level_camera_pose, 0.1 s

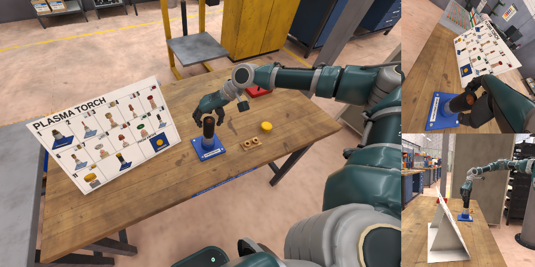R 32 504 431, 1 100 0, -100 1 2, 52, tips 15 13 125, 24 80 126, 6 81 126, -10 40 66, -21 39 60. Base. Head -24 53. Camera 663, 0 80 60, 100 0 0
R508626358501600500400501502052t500500500i500500500m500500500r500500500l500500500 B500500500 E500500

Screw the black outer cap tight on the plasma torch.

R508626358501600500409501459052
